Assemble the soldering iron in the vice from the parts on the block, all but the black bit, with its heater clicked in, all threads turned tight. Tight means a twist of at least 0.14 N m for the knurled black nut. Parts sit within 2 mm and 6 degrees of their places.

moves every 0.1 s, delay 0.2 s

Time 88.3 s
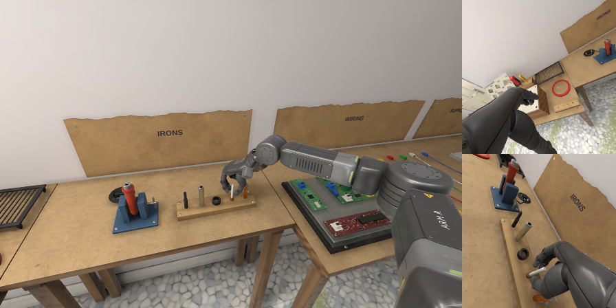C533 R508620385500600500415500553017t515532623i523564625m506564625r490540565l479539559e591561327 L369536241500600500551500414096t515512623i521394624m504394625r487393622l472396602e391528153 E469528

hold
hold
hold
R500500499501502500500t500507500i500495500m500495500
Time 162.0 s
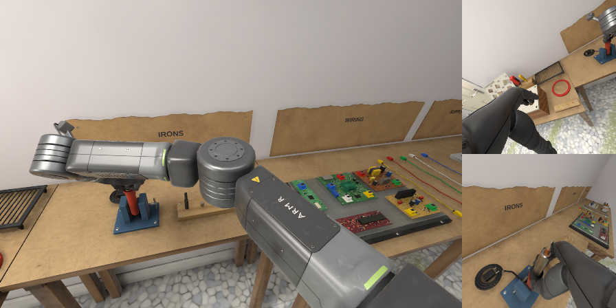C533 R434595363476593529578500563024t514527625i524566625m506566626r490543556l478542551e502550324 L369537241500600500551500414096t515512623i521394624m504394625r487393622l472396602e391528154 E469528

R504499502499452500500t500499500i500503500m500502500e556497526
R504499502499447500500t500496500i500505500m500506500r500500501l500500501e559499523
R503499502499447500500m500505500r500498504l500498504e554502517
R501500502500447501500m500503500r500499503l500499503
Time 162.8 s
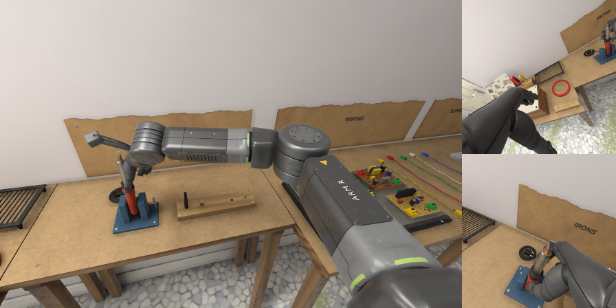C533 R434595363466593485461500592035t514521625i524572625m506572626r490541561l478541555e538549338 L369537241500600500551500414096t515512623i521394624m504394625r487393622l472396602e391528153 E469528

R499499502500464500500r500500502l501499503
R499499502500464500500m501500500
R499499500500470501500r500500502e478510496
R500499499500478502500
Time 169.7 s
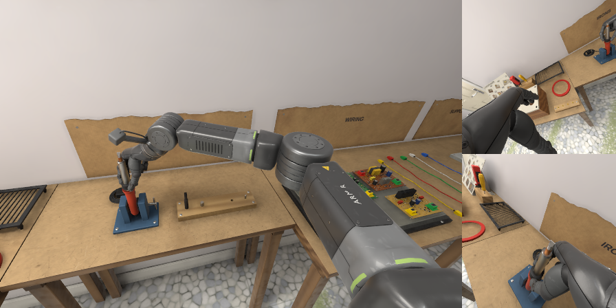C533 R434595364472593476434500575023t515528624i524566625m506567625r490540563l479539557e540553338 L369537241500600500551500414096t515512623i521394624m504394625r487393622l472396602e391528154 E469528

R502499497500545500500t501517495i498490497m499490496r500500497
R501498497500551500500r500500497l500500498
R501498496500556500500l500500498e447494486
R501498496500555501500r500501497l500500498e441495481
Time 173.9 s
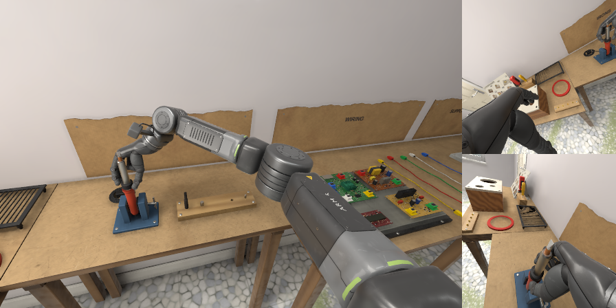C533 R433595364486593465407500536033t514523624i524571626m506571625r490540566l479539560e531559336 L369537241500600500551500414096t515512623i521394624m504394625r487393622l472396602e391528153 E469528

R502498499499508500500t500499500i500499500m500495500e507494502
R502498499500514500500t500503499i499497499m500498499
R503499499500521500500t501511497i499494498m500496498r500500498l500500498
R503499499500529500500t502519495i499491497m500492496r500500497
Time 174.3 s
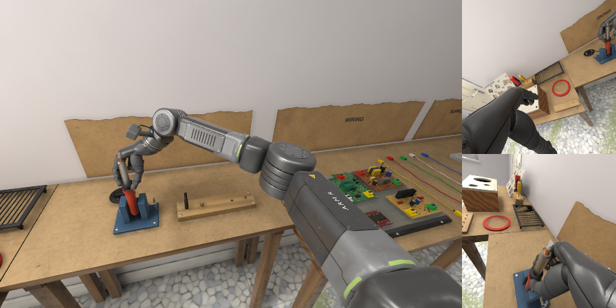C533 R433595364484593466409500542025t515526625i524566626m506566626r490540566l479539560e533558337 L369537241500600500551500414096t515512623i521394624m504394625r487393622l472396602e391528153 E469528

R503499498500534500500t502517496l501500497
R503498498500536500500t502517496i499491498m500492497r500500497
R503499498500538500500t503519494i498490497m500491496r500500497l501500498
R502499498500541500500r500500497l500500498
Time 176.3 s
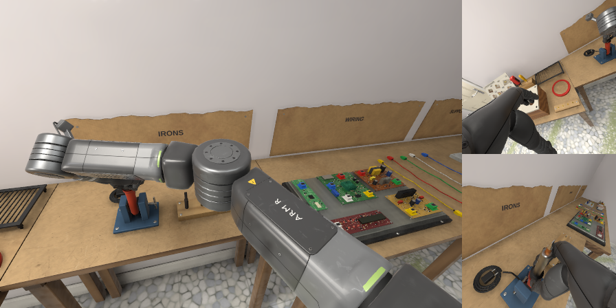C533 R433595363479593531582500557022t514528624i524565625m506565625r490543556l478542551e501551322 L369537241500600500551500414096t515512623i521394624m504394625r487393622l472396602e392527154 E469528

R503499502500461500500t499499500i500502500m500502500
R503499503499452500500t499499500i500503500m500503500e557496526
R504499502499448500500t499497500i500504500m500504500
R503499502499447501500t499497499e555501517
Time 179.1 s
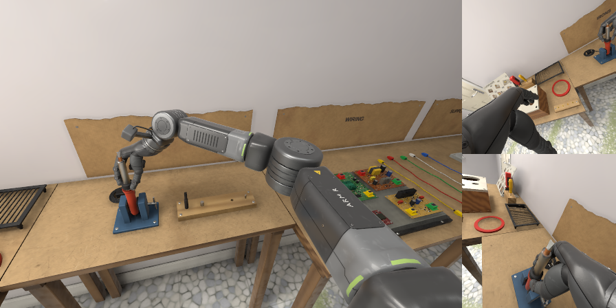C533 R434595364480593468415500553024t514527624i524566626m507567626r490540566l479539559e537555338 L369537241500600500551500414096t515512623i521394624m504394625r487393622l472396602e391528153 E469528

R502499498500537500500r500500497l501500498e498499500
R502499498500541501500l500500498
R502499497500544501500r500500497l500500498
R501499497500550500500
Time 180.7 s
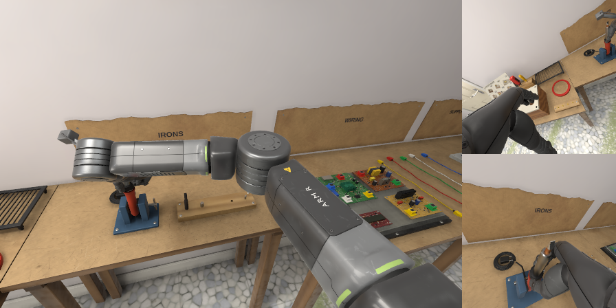C533 R433596364466593516541499591022t515528625i523565625m506565625r490542556l478541552e519551333 L369538241500600500551500414096t515512623i521394624m504394625r487393622l472396602e391528154 E469528

R500499499500522500500
R500499498500528500500
R500499498500527500500
R500499498500522500500
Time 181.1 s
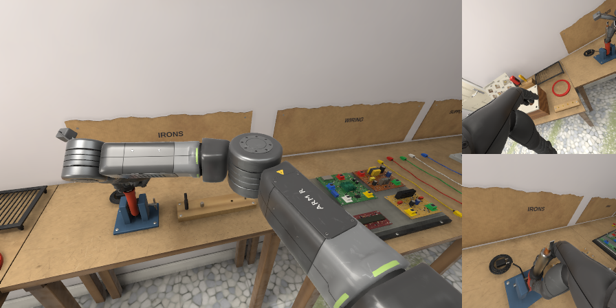C533 R433596363467592520552500585022t514528625i523565625m506565625r490542556l478542551e513551330 L369538242500600500551500414096t515512623i521394624m504394625r487393622l472396602e391528154 E469528

R501499499500515500500
R501499499500509500500
R502499499500505500500
hold
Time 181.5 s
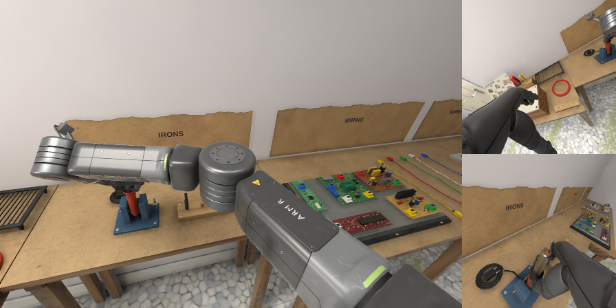C533 R433596363477593530580500561022t514528624i523565626m506566625r490543556l478542551e502553323 L369538242500600500551500414096t515512623i521394624m504394625r487393622l472396602e391528154 E469528

hold
R502499500500497500500t502514496i499493498m500494498e502496502
R502499500500492500500t501504499i500498499m500498499
R503499501500483500500t500499500i500501500m500501500
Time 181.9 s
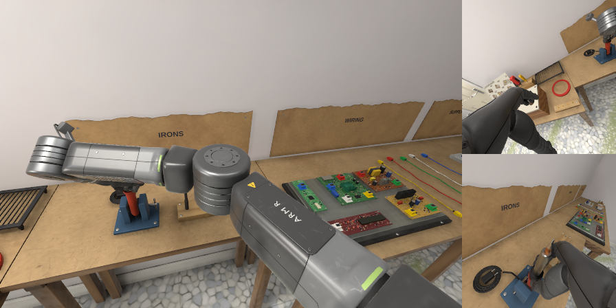C533 R433596363479593531582500557022t514528624i524565626m506566625r490543556l478542551e500553322 L369538242500600500551500414096t515512623i521394624m504394625r487393622l472396602e391528154 E469528

R503499501500472501500t499499500i500501500m500502500
R503499503500460501500t499498500i500502500m500502500
R503499503500452500500t499498500i500502500m500503500e553496525
R502498503500448500500t499495500i500505500m500505500r500499502l500499501
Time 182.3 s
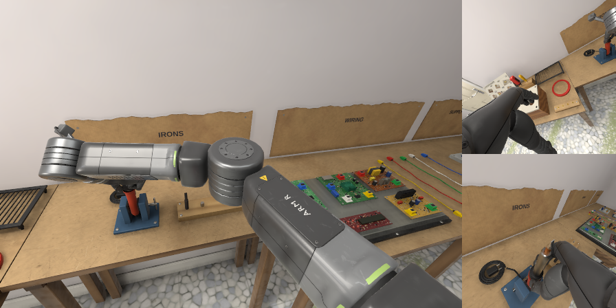C533 R434596363474593527572499570025t515526624i524567626m506566625r490543556l478542551e509552328 L369537242500600500551500414096t515512623i521394624m504394625r487393622l472396602e391528154 E469528

R502498502500447500500t500496500m500504500r500499504l500499503
R501499503499447500500r500498507l501498505e547504511
R500498503499448500500t501500500l501498506e535500507
R500497504500453501500r500500503
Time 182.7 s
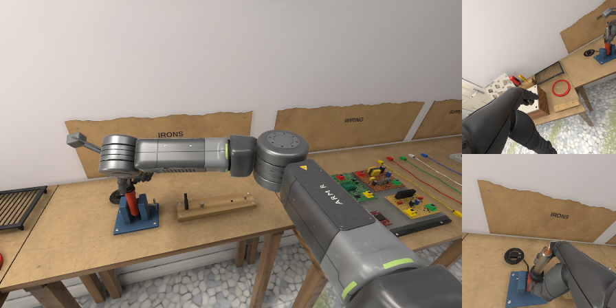C533 R433596364463593502504500600034t514522625i524571626m506572625r490542557l478542552e530552337 L369538242500600500551500414096t515512623i521394624m504394625r487393622l472396602e391528154 E469528

R499498503500460502500r500500502l500500502
R499497503500463501500r500500502l500500502
R499498503500464500500i500499500r500500502
R499499502500465501500r500500502
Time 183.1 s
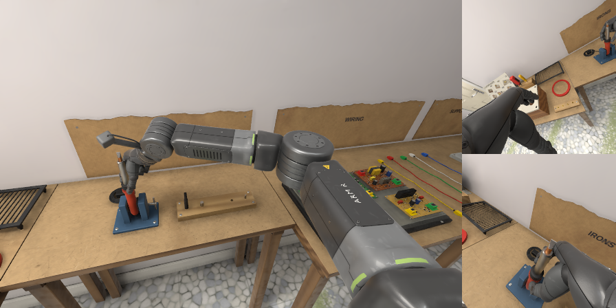C533 R433596363470593478442500581035t515522625i524572626m506572625r490541563l478540557e540553338 L369537241500600500551500414096t515512623i521394624m504394625r487393622l472396602e391528154 E469528

R500500500500470501500e479509496
R500499499501478501500
R501498499501488501500
hold
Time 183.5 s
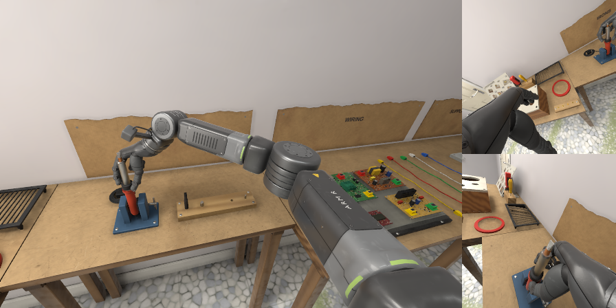C533 R433596364483593466411500546035t515522625i524571626m506572625r490541565l478540559e534558337 L369537241500600500551500414096t515512623i521394624m504394625r487393622l472396602e391528153 E469528

R502499500
hold
Rt500503500i500497500m500498500
R501499500500501500500t500506500i500494500m500495500
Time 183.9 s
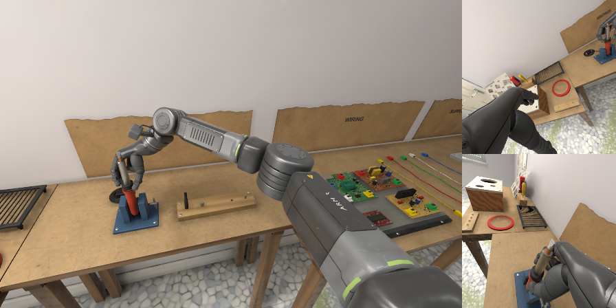C533 R433596364486593465407499536035t515522625i524571626m506572625r490541566l478540559e531559336 L369537241500600500551500414096t515512623i521394624m504394625r487393622l472396602e391528154 E469528

R501498500500503500500i500494500
R501498500500505500500t500505500i500494500m500495500
R502498500500507500500t500500499m500495500
R502499499500513500500i500499499
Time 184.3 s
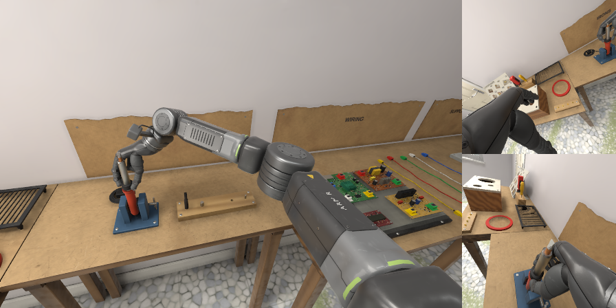C533 R433596364485593465408500538026t515526625i524566626m506568625r490541566l478540559e532558337 L369537241500600500551500414096t515512623i521394624m504394625r487393622l472396602e391528153 E469528

R503499499500521500500t501505499i499496499m500499499
R503499498500528500500t502514497i499493498m500496498r500500498l501500499
R504499498500533500500t503521495i498490498m500493497r500500497l501500497
R503499498500536500500t503522494i498489497m500491497
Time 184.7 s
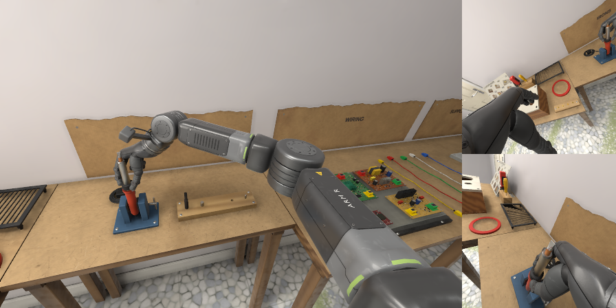C533 R433596364478593470418500558025t514526624i524565626m506566625r490541566l478540559e537557338 L369537241500600500551500414096t515512623i521394624m504394625r487393622l472396602e391528153 E469528

R502499498500538500500t503520494i498488496m500491496r500500497
R502499498500541500500r500500497l501500498
R501499497500543501500l501501498
R501499497500549501500r500500497l500501498
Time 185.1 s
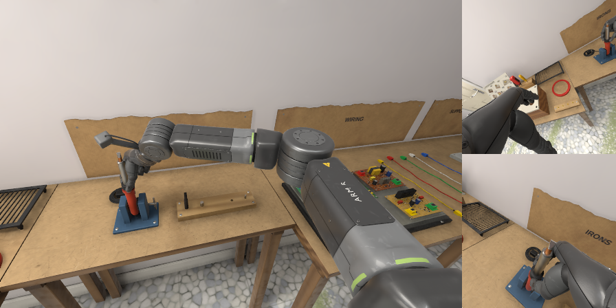C533 R433596364467593484457500590022t514528624i524565626m506566625r490540562l479540556e540551338 L369537241500600500551500414096t515512623i521394624m504394625r487393622l472396602e391528154 E469528

R500499497500554501500e450495487
R500498497500546500500r500501497l500500498
R501499500500500500500
Rt508519495m499488496r500501498l500501498
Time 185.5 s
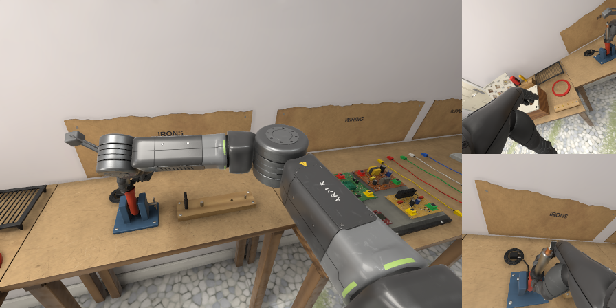C533 R433596363462592506515500599022t511528624i524564625m507567625r490540559l479541554e527549335 L369537241500600500551500414096t515512623i521394624m504394625r487393622l472396602e391528154 E469528

hold
hold
Rt503520494i498490497r500501499
hold
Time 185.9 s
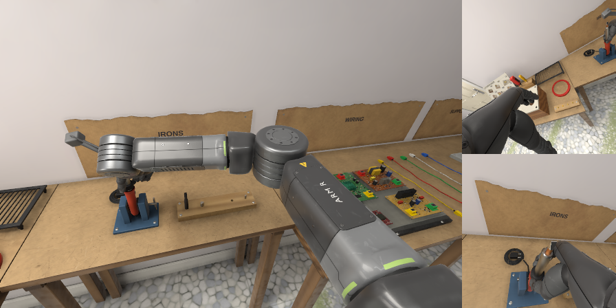C533 R433596363462592506515500599022t515528624i524563625m506566625r490541557l478541552e527549335 L369537241500600500551500414096t515512623i521394624m504394625r487393622l472396602e391528153 E469528

R502499499500502500500t504531488i497485495m499485494
R502498499500506501500t505536484i497482493m499482492r499501500
R502499499500509500500t506537484i497481493m499481492
R502499499500511500500
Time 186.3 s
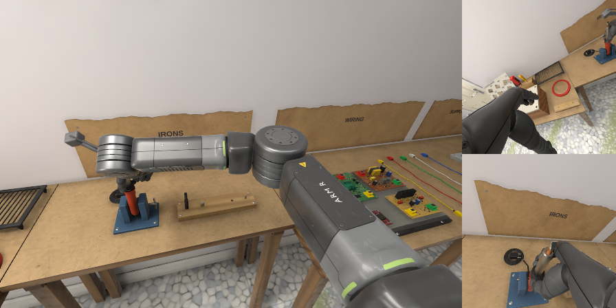C533 R433596363463593507517499599021t515529624i524563625m506566625r490542556l478542551e527549335 L369537241500600500551500414096t515512623i521394624m504394625r487393622l472396602e391528154 E469528

R502498499500511500500l500500499
R503499499500510500500
R503499499499510500500
R503499499499511500500
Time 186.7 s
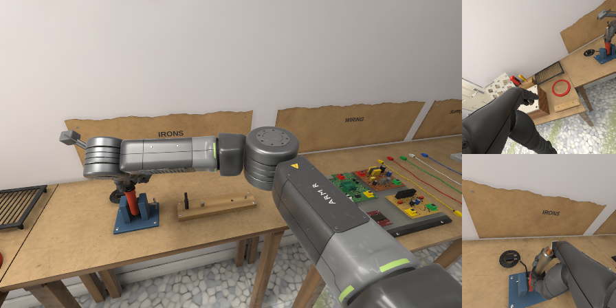C533 R433596363464592512531499595020t512529624i525562625m505567625r490543556l478542551e523549334 L369537241500600500551500414096t515512623i521394624m504394625r487393622l472396602e391528154 E469528

R503499499500510500500t509536484m500480491e488497495
R503499499500507500500
R503499500500505500500
R503499500500504501500t511535484
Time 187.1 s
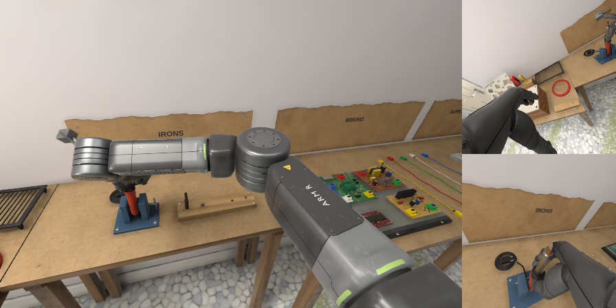C533 R433596363466593517542499591020t512530624i525562625m505567625r490543556l478542551e519549332 L369537241500600500551500414096t515512623i521394624m504394625r487393622l472396602e392528154 E469528

R502499500500499500500
hold
hold
hold
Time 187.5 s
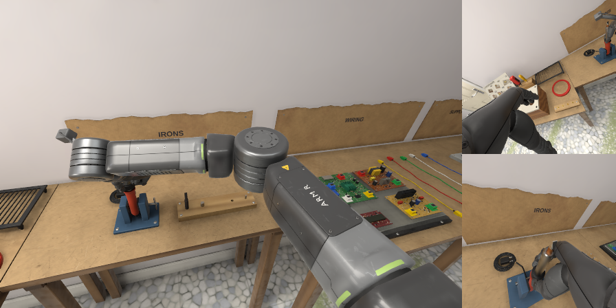C533 R433596363466593517543499590020t512530624i525562625m505567625r490543556l478542551e518549332 L369537241500600500551500414096t515512623i521394624m504394625r487393622l472396602e391528154 E469528

Rt511536484i495481492m500479490
Rt507522493i497488496m500487495
R502498500500498501500t501504499i500498499m500498499
R502498499500497501500t500499500i501501500m500501500
R502499499500498500500t500499500i500502500m500502500
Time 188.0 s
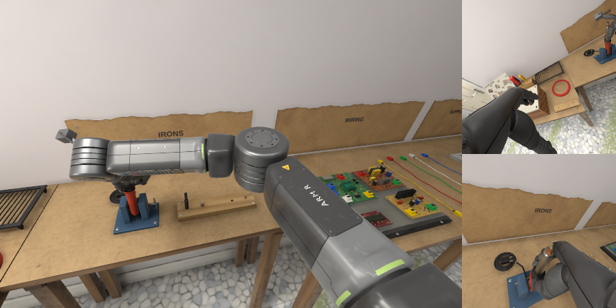C533 R433596364466593517542499591020t512529624i525562625m505567625r490543556l478542551e518549332 L369537241500600500551500414096t515512623i521394624m504394625r487393622l472396602e391528154 E469528

R502497500t501499500i500502500m500502500
R501491500500501500500t501498500i500502500m500502500
R501482500t502493500i500508500m500506500r500499502l500499502
R501470499500502500500t502487500i499513500m501511500r501497504l500499503
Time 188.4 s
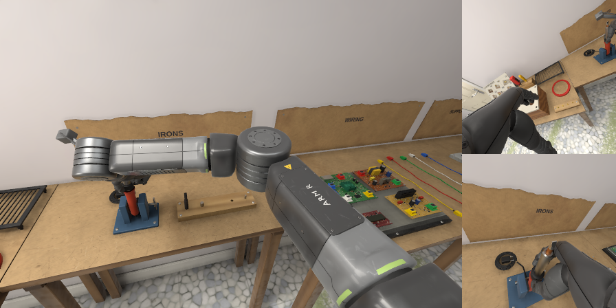C533 R433596363466593515540499592025t512527624i526565626m505569625r490543556l478542551e519549332 L369537241500600500551500414096t515512623i521394624m504394625r487393622l472396602e391528154 E469528

R502459499500502500500t502489500i498512500m501510500r500498506l501498506e496477496
R501451499500502500500m501505500r500499504l501500504
R502449497t501498500m501500500l501500502
R504451493r500500502l500500502
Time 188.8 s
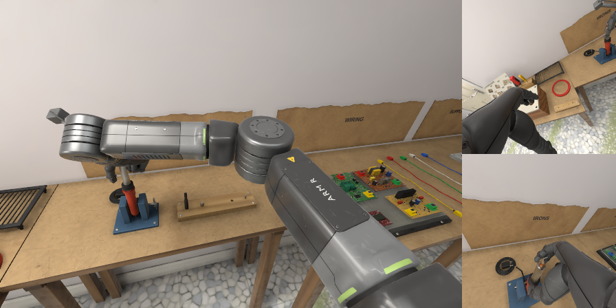C533 R433582363466593517542499591049t514515624i525578626m505580626r490540561l478540555e518543332 L369537241500600500551500414096t515512623i521394624m504394625r487393622l472396602e391528154 E469528

R508453487
R514460477r500500502e507476497
R517466469r500500502l500500502e511475497 Le500500500
R518471467r500500502e512472495
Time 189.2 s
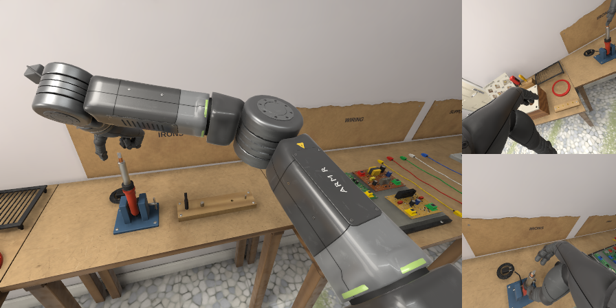C533 R435563360466593517543499590050t515514624i524579626m506579626r490540564l478540558e518534330 L369537241500600500551500414096t515512623i521394624m504394625r487393622l472396602e391528154 E469528

R516477471l501500501e512471493
R512483479e509476493
R508491488e505485495
R504495495
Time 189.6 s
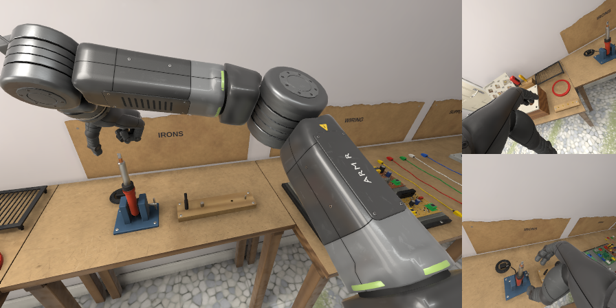C533 R440553349466592517543499590050t515514624i524579626m506579626r490540566l478540559e523523328 L369538242500600500551500414096t515512623i521394624m504394625r487393622l472396602e391528154 E469528

Rl500499501
hold
hold
hold
